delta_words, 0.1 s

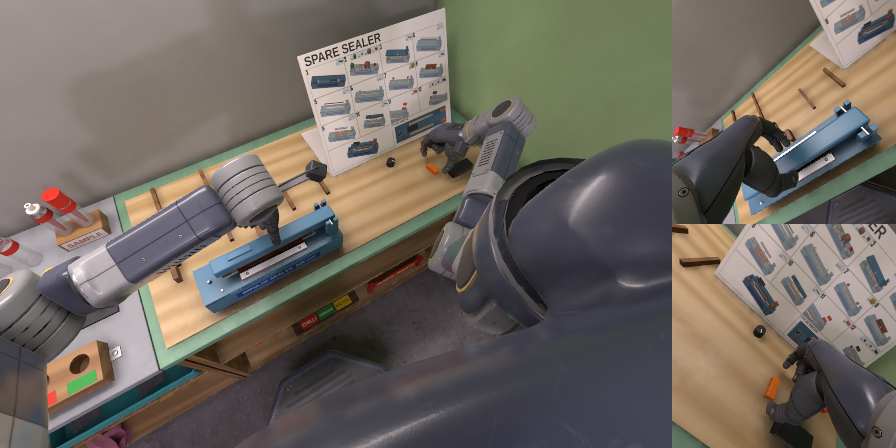R 265 635 561, 0 100 -1, -62 0 79, 38, tips 15 10 124, 15 83 125, 6 44 74, -10 40 66, -21 39 59. L -127 532 290, 10 98 -18, 47 -21 -86, 37, tips 15 -21 124, 23 -74 125, 6 -73 125, -10 -43 56, -22 -41 51. Base. Head -30 60. Camera 682, 0 87 50, 100 0 0

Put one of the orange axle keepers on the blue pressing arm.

R right 0 tipaway 0 close 7t500503500i500495500m500499500r500500501l501500500 L left 23 up 23 near 18 tipaway 1 cw 2 tipleft 1 open 1t500501500i500501500m500500500r500502504l501502505 B500500500
